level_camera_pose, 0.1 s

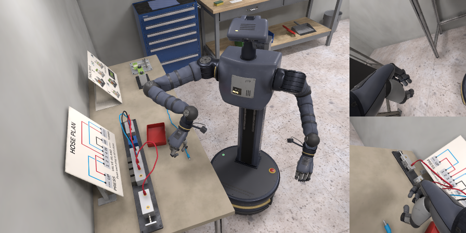R -107 989 844, -4 100 4, -74 -1 -67, 11, tips 18 28 107, 17 66 107, 7 43 74, -10 40 66, -22 39 60. L 522 1277 853, 0 100 0, 49 0 87, 15, tips 15 -32 124, 21 -62 125, 4 -62 126, -12 -63 122, -28 -65 109. Base. Camera 1936, -9 66 75, 99 13 0
R473747461496600504426499433011t500500500i500500500m500500500r500500500l500500500 L630819463500600500549500587015t500500500i500500500m500500500r500500500l500500500 B500500500

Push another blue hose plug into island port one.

R477748468503600496418500442012i500501500 Lt500501501
